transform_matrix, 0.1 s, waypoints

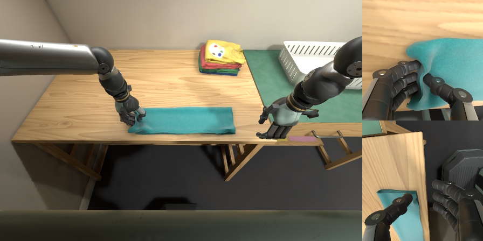R 429 -302 117, 10 13 -99, -100 1 -10, 35, tips 0 -27 145, 23 26 147, 0 26 147, -23 26 147. L 534 202 17, 0 -12 -99, -1 -99 12, 7, tips 0 10 141, 23 -13 145, 0 -15 145, -23 -13 145. Base. Head 0 55. Camera 126 -1 596, 57 0 -82, 0 -100 0
right matrix: 0.004 -0.995 0.098 0.429 -0.991 0.009 0.133 -0.302 -0.134 -0.098 -0.986 0.117; gripper: 0.035; thumb: 0.000 -0.027 0.145; index: 0.023 0.026 0.147; middle: 0.000 0.026 0.147; ring: -0.023 0.026 0.147
left matrix: 1.000 -0.008 0.003 0.534 -0.008 -0.993 -0.120 0.202 0.004 0.120 -0.993 0.017; gripper: 0.007; thumb: 0.000 0.010 0.141; index: 0.023 -0.013 0.145; middle: 0.000 -0.015 0.145; ring: -0.023 -0.013 0.145
base: 0.000 0.000 0.000
head: 0.001 0.960

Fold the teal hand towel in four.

right matrix: 0.003 -0.996 0.089 0.429 -0.991 0.009 0.132 -0.301 -0.132 -0.089 -0.987 0.117; index: 0.023 0.025 0.147; ring: -0.023 0.025 0.147
left matrix: 1.000 -0.007 -0.006 0.532 -0.007 -0.990 -0.139 0.197 -0.005 0.139 -0.990 0.013; gripper: 0.000; thumb: 0.000 0.004 0.140; index: 0.023 -0.009 0.144; middle: 0.000 -0.009 0.144; ring: -0.023 -0.010 0.144
head: 0.001 0.958
